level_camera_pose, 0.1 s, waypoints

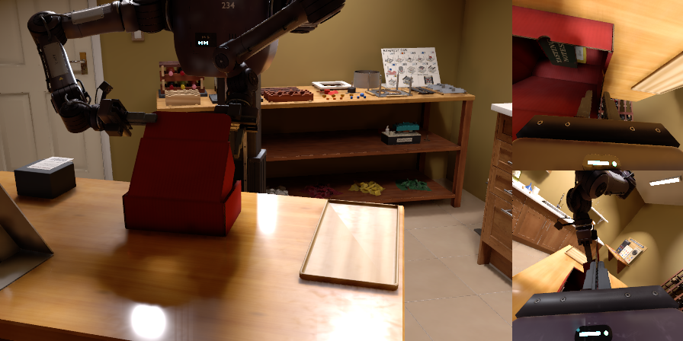R -259 295 1317, 98 -1 -19, -14 -67 -73, 2. L -64 366 1267, -13 71 -69, 99 4 -15, 20. Base. Camera 1445, 0 31 95, 100 0 0
R435574579598499481486433427002 L484592567487571431599504485020 B500500500

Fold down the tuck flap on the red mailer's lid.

R435574579598500481486433427000 L490585567487580442598504483020
